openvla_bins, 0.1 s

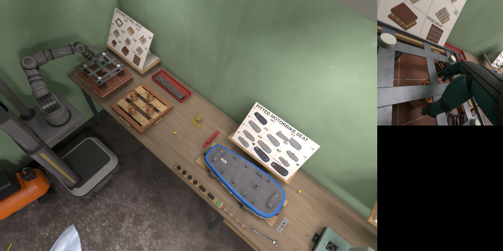R -635 -437 1773, -7 50 87, 100 0 8, 67, tips 12 -1 104, 18 79 106, 3 79 106. Base. Camera 1515, 7 -50 -86

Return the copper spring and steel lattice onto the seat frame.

128 129 129 128 128 128 210 128 128 128 128 128 128 128 128 128 128 128 128
